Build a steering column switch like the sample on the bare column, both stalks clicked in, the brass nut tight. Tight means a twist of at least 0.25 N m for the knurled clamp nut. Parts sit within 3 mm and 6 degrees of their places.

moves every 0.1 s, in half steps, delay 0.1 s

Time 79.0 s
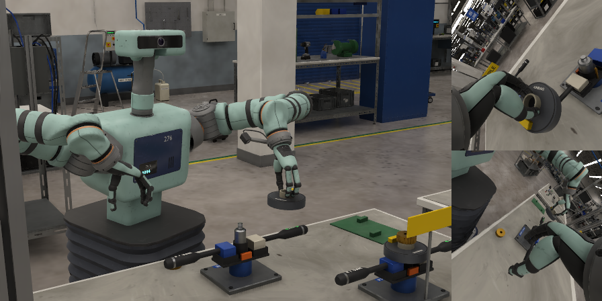C513 R441606572500600500585500552061t512502605i518576606m503576605e353557578 L532609602500600501450499587028t512483604i518444605m504441605e551569694

L424484452498422501500t503481496
L427488453498422501500
L428494455498422501500
L432502457497426499500
L445514466499442498500
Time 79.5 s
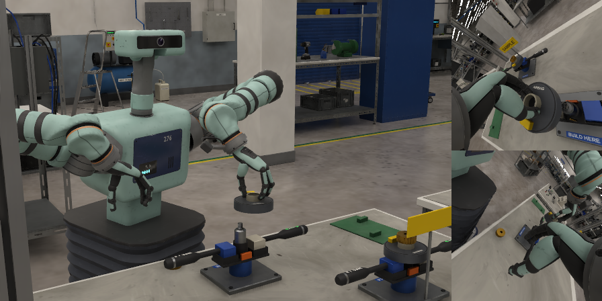C513 R441606572500600500585500552061t512502605i518576606m503576605e353556578 L512607588500600501404500529028t513483605i518444605m504442605e526551664

L461522478500460500500
L479514491498478501500
hold
hold
hold
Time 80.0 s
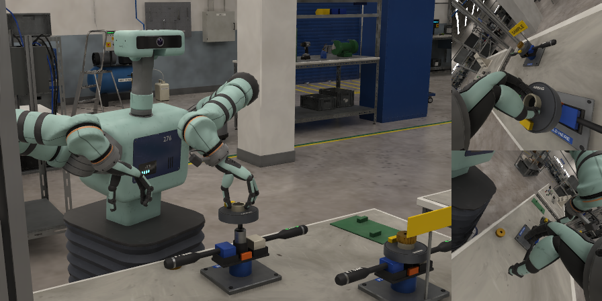C513 R441606572500600500585500552061t512502605i518576606m503576605e353557577 L505610583500600500400500503028t513483605i518444605m504442605e508551652

L503506501503500501500
L508518498508500502500
L506524499
L504524503503500501500
L500524504
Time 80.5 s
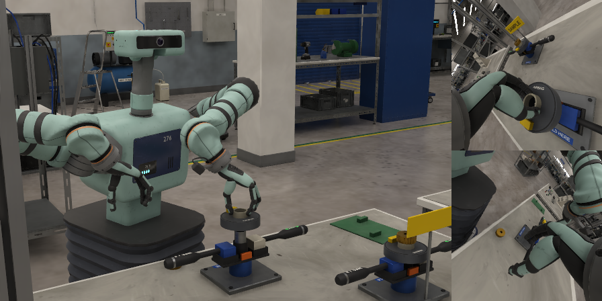C513 R441606572500600500585500552061t512502605i518576606m503576605e353557577 L506615583499600504400499503028t513483605i518444605m504442605e508554651

R500496504 L500522504
L500520504
L499522503
L499520503t501480495i499511497
L500516504
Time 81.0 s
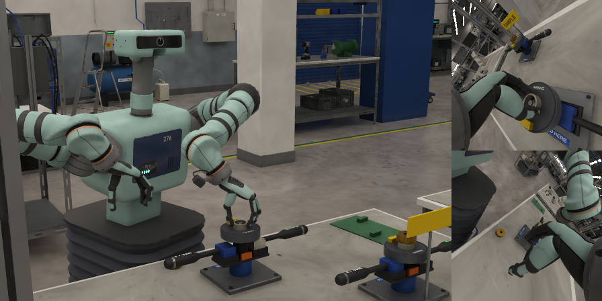C513 R441606572500600500585500552061t512502605i518576606m503576605e353557577 L506622583499600505400499503028t514483605i518444605m504442605e509558649

L500512504
L500508504
hold
hold
hold
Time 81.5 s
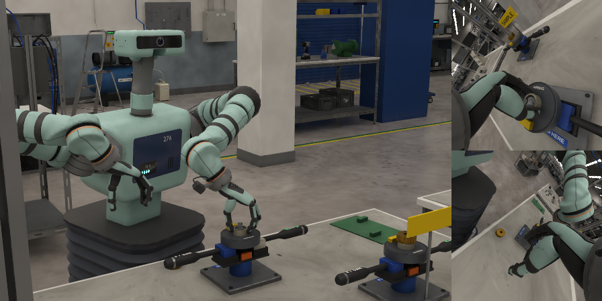C513 R441606572500600500585500552062t512502605i518576606m503576605e353557577 L506625583499600505400499503028t513484605i518443605m504442605e509560649

hold
Rt500497500i500503500m500503500 Lt500485497i499509498m500505499
Lt500495499i500503499m500502499
Rt500498500 Lt500501500i500499500m500499500
Lt500501500i500499500
Lt500501500i500498500m500498500
L499498503t500501500i500498500m500497500
Lt500505500i500493500m500494500
Lt500510500i500488500m500489500
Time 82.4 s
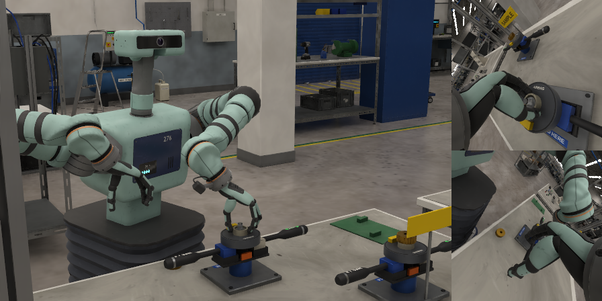C513 R441606572500600500585500552067t512499605i518579606m503579605e353557577 L506625583499600505400499503034t513487605i519440605m504439605e509560649

Lt500511500i499485500m500486500
Lt499507500
hold
hold
hold
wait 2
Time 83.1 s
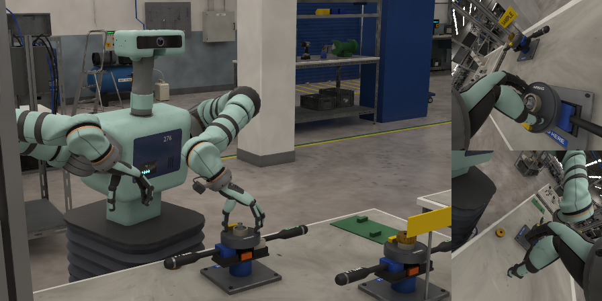C513 R441606572500600500585500552067t512499605i518579606m503579605e353557577 L506625583499600505400499503061t512498605i518424605m503424605e509560649

hold
L500492504
L503470514499504498500
R501500506500498500500 L508446527497508499500
R510514519498492501500 L517440561494520501500
R524534535498484501500 L528444594493532499500e590448590
R537552551500474500500 L535452611496538500500e596464605
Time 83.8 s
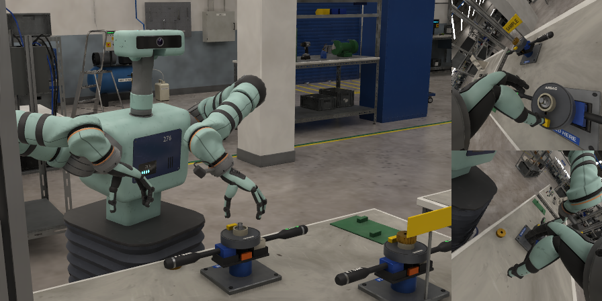C513 R442607573500600500584500555067t512499605i518579606m503579605e354557576 L508617589500600502401499511061t512498605i518424605m503424605e516551657

R544564560500468500500 L537462614500538500500e589478613
R548572563500466500500 L535470615503540501500
R546574564500466500500 L535474615503540501500
R543574563499466498500 L535478615502540499500
R540570558499470498500 L534484613502540499500
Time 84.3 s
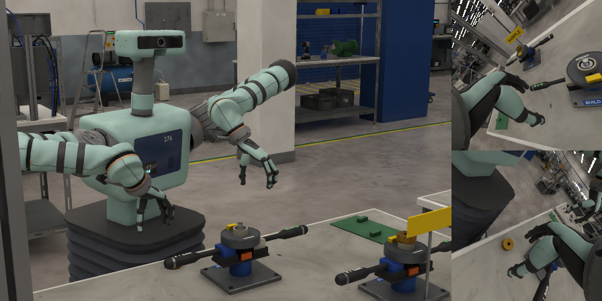C513 R454626589499600500564500577067t512499605i518579606m503579605e370572559 L517607620500600499412500547061t512498605i518424605m503424605e540545690

R530558547500478500500 L526494595503532501500
R521544534500484500500 L520502571503522501500
R509522516499492498500e528518494 L511502537503512501500
R499504503499498498500 L501498511
R497498499
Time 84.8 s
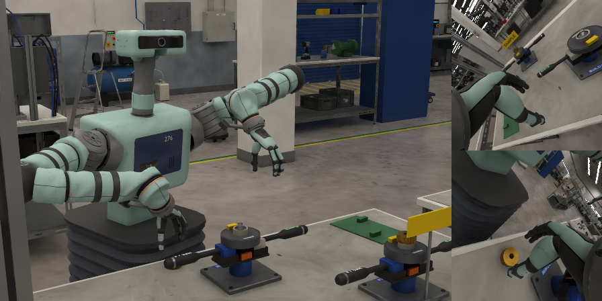C513 R462641600500600500548500588067t512499605i518579606m503579605e386586552 L524606642500600499427500569061t512498605i518424605m503424605e548552720

hold
hold
hold
hold
R501496502 L499498503
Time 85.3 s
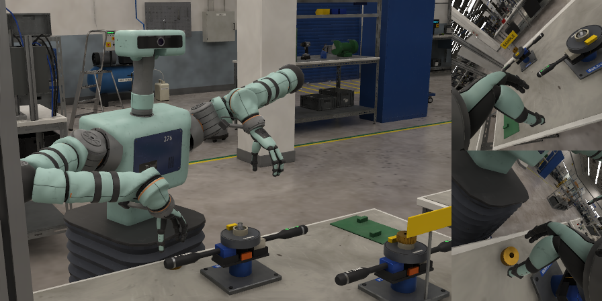C513 R461641599500600500548500588067t512499605i518579606m503579605e386586552 L524606641500600500427500568061t512498605i518424605m503424605e548552720

hold
hold
R499512503t500501500i500498500m501497500
R503526505t500504500i500496500m501495500
R503532505i500496500m500495500
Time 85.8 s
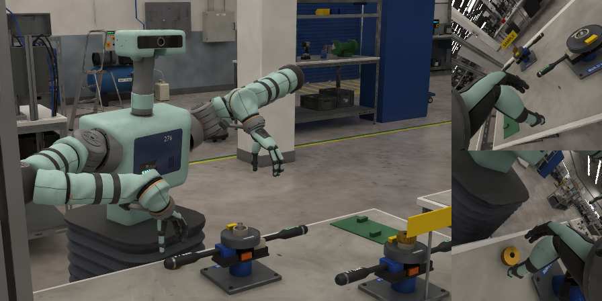C513 R462643600500600500548500588065t512500605i518578606m503577605e386587551 L524606641500600500427500568061t512498605i518424605m503424605e548552720

R502536504t500503500i500496500m500495500
R499534503t500503500i500496500m500495500
R499528503t500503500i500496500m500495500
R499518503t500503500i500496500m500495500
R499508503t500503500i500496500m500495500
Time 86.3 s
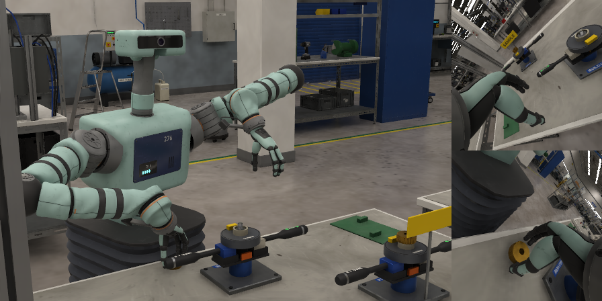C513 R462653600500600500548500588053t513505605i518571606m504569605e388593551 L524606641500600500427500568061t512498605i518424605m503424605e548552720

Rt500503500i500495500m500495500
Rt500503500i500495500m500495500
Rt500504500i500495500m500495500
Rt500504500i500495500m500495500
Rt500504500i500494500m500501500
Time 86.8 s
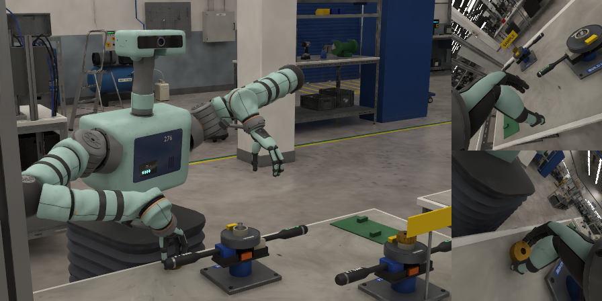C513 R462653600500600500548500588040t513510605i518563606m504561605e388594551 L524606641500600500427500568061t512498605i518424605m503424605e548552720

Rt500505500i500494500m500502500
Rt500501500i500499500m500499500
Rt501506499i500496499m500496499
Rt501512498i499493498m500494499
Rt501516497i499490497m500494498
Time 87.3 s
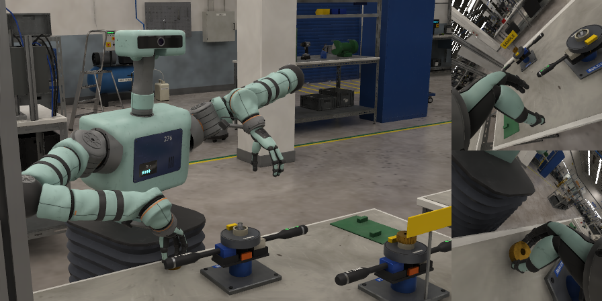C513 R462653600500600500548500588037t513511605i518561606m504561605e388594551 L524606641500600500427500568061t512498605i518424605m503424605e548552720

R499494503t501515498
R501470502t501516498i500489498m500494499
R504440500
R518412495500498500500
R535392488500494500500
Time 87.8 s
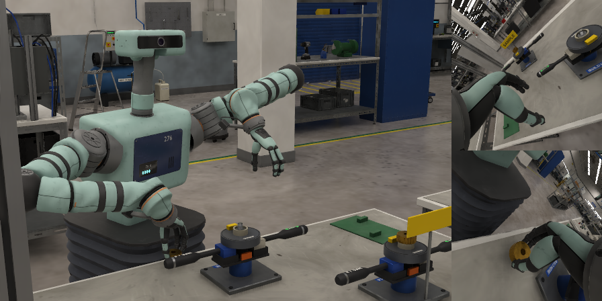C513 R463645600500600500548500588035t513512605i518560605m503560606e388590551 L524606641500600500427500568061t512498605i518424605m503424605e548552720

R555392479500492500500t501518497i499489497m500493498
R573402474500492500500
R586414469500490500500
R596426466500488500500m501494498
R603444463500488500500
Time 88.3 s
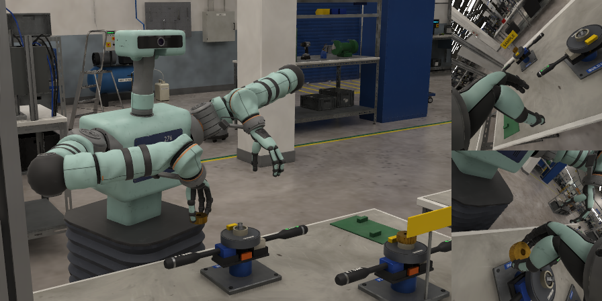C513 R483618592500600500540500592035t513512605i518560605m503560605e404581550 L524606641500600500427500568061t512498605i518424605m503424605e548552720

R601464464499488498500e605490518
R582494471499492498500e583500519
R555518479497494499500
R524516489
hold
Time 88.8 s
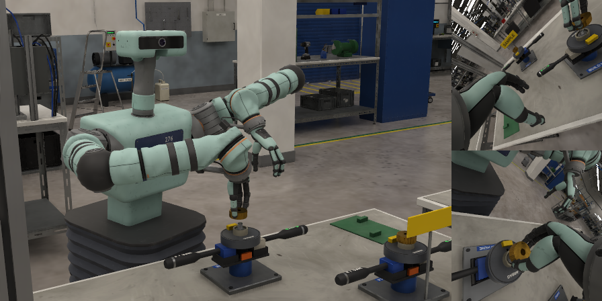C513 R505615584499600501531500595035t513512605i518560605m504560605e428580554 L524606642500600500427500568061t512498605i518424605m503424605e548552720

R496500502
R498498501
hold
R498498501499500498500
R499504503498500496500
